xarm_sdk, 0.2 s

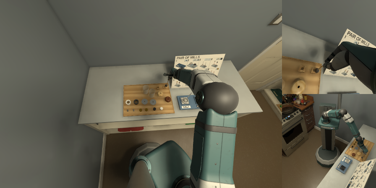R 423 588 177, -11 13 -99, 72 69 0, 0, tips 14 35 125, 17 51 125, 6 44 69. Base. Head 62 62. Camera -30 231 885, 22 42 -88, 88 -47 0
arm.set_servo_cartesian([423.2, 587.7, 176.7, 179.8, -9.8, 133.7])
arm.set_gripper_position(0)
arm.move_thumb(14.3, 35.2, 124.9)
arm.move_index(16.7, 50.8, 125.3)
arm.move_middle(6.3, 43.7, 69.5)
base.move(0.0, 0.0, 0.0)
head.move(62.0, 61.9)

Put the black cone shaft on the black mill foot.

arm.set_servo_cartesian([425.9, 555.6, 190.4, 180.2, -7.5, 135.1])
arm.move_thumb(15.6, 42.4, 123.0)
arm.move_index(16.7, 49.7, 124.3)
arm.move_middle(6.3, 43.7, 67.6)
